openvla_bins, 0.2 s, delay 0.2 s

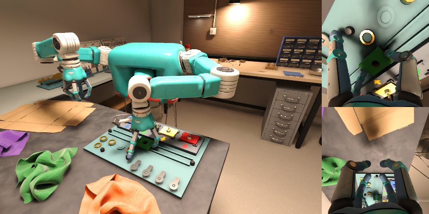R -343 -45 696, 1 89 45, 97 -12 22, 33, tips 0 -23 123, 23 0 123, 0 23 123, -23 0 123. L -58 129 606, 4 87 48, -86 -22 45, 59, tips 0 36 123, 88 0 115, 0 -36 123, -89 0 115. Base. Camera 1221, -3 -89 -46

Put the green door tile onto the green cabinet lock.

128 128 128 128 128 128 66 128 128 128 128 128 128 128 128 128 128 128 128 129 110 132 127 128 127 88 128 129 129 126 128 129 128 128 128 129 128 129 128 128 128
